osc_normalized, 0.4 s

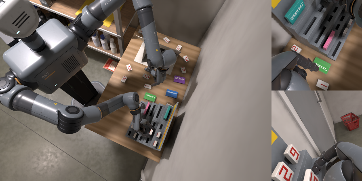R 621 106 163, 82 26 -51, 20 -96 -17, 13, tips 16 26 123, 25 67 125, 6 45 63, -14 43 56. L 412 337 229, -61 -9 -78, -79 17 60, 64, tips 17 8 123, 28 -100 125, 6 -44 75, -13 -40 67. Base. Camera 614 0 1145, -21 22 -95, 72 69 0

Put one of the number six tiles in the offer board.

[0.000, 0.001, -0.009, 0.004, 0.003, 0.000, 0.71, -0.014, -0.062, 0.013, 0.007, 0.059, 0.014, 0.000, 0.000, 0.000, 0.000, 0.000, 0.000, -0.045, -0.021, -0.210, 0.321, -0.255, -0.492, -0.30, 0.001, -0.006, 0.006, 0.001, -0.007, -0.002, 0.000, 0.000, 0.000, -0.001, -0.002, -0.007, 0.000, 0.000, 0.000]
